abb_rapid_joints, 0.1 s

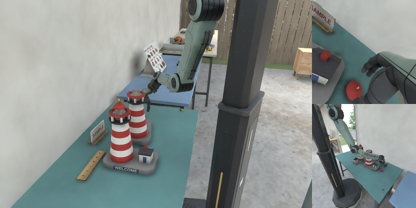R joints 36 19 64 34 -65 -68, 588 -229 69, -1 0 -100, 93 38 0, 74, tips 19 10 149, 31 103 150, 8 103 150, -13 49 79. Torso joints 761. Base. Camera -344 964 810, 51 -75 -42, -82 -57 1
MoveAbsJ [36.2,18.6,63.8,34.2,-65.4,-68.0], vmax, fine, tool0;
g_MoveTo 74.1;
Set_thumb [19.3,9.7,148.9];
Set_index [31.1,102.7,149.8];
Set_middle [7.8,103.1,149.9];
Set_ring [-13.2,48.5,79.5];
Set_torso [760.7];
Set_base [0.0,0.0,0.0];

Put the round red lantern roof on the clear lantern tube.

MoveAbsJ [36.0,18.4,63.5,34.3,-64.5,-68.4], vmax, fine, tool0;
g_MoveTo 74.6;
Set_thumb [19.5,8.8,148.8];
Set_index [31.0,102.8,149.8];
Set_middle [7.8,103.2,149.9];
Set_ring [-13.2,48.5,79.6];
